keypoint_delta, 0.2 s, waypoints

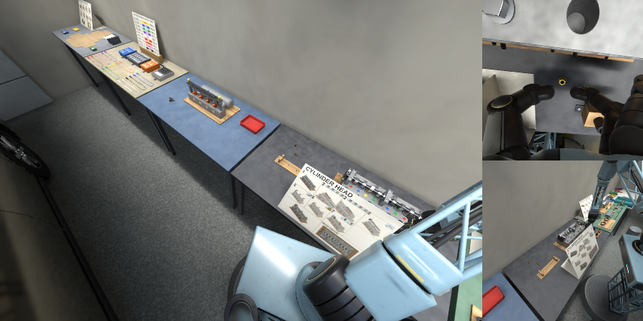R 688 895 159, 1 100 0, 79 0 -61, 26, tips 0 -26 157, 30 125 157, 0 23 160, -30 124 157. Base. Camera 939, 0 82 57, 100 0 0

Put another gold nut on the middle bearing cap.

R500511500497500503504500497t500500500m500499500r500499500 B500500500
